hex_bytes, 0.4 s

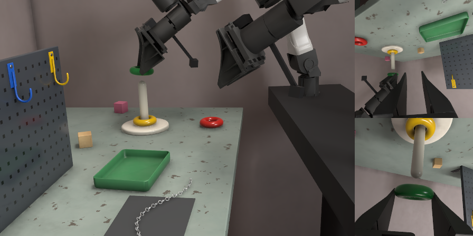R -109 191 1182, -80 59 -15, 19 1 -98, 69. L 94 175 860, -70 53 48, -57 0 -82, 29. Camera 1168, -1 28 96, 100 5 0

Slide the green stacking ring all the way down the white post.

8F081B8C47E17FC7E73708007FF8008008008009E7
